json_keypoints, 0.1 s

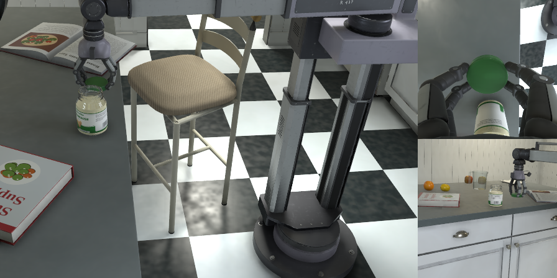R 144 -907 66, 0 0 -100, 14 99 0, 56, tips 19 -36 146, 18 36 146, -18 36 146, -18 -36 146. Camera 1577 -889 868, -79 19 -57, 18 98 8
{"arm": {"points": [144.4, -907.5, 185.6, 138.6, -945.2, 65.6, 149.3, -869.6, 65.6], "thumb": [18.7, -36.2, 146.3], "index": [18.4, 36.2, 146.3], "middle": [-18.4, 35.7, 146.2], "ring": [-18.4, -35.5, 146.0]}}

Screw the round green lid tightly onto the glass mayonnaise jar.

{"arm": {"points": [144.5, -907.7, 189.9, 139.7, -937.8, 69.9, 148.4, -877.1, 70.0], "thumb": [18.4, -22.4, 143.9], "index": [18.4, 15.5, 141.8], "middle": [-18.4, 15.0, 141.8], "ring": [-18.4, -15.7, 141.6]}}
